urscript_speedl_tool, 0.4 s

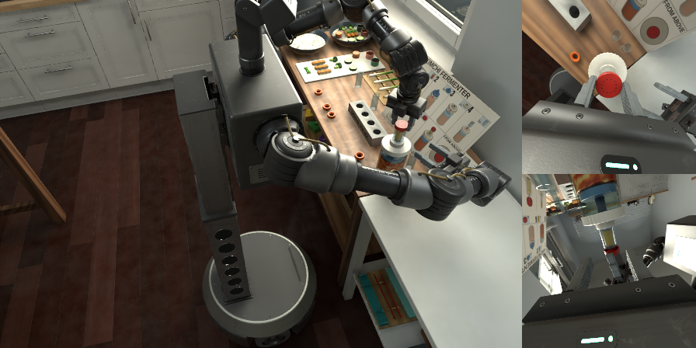R 492 883 871, -55 1 83, -83 0 -55, 60. L 429 843 963, 11 99 13, 74 0 -67, 44. Base. Camera 1099, -4 74 67, 100 5 0

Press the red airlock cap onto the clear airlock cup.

speedl(in_tool([0.000, 0.000, 0.000, 0.00, 0.00, 0.00]), a=5) # right
rq_move(116) # right
speedl(in_tool([0.001, 0.002, 0.015, 0.00, 0.00, 0.00]), a=5) # left
rq_move(186) # left
set_base([0.000, 0.000, 0.000])
